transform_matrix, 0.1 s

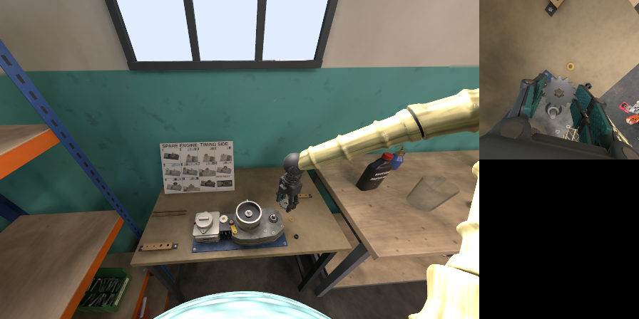R 586 -258 960, 0 -3 -100, -90 -43 2, 55. Camera 136 -8 1575, 79 -6 -61, -7 -100 0
matrix: 0.426 -0.905 -0.001 0.586 -0.904 -0.426 -0.035 -0.258 0.031 0.016 -0.999 0.960; gripper: 0.055

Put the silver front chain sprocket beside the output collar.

matrix: 0.635 -0.773 0.008 0.563 -0.773 -0.635 -0.016 -0.219 0.018 0.004 -1.000 0.963; gripper: 0.045
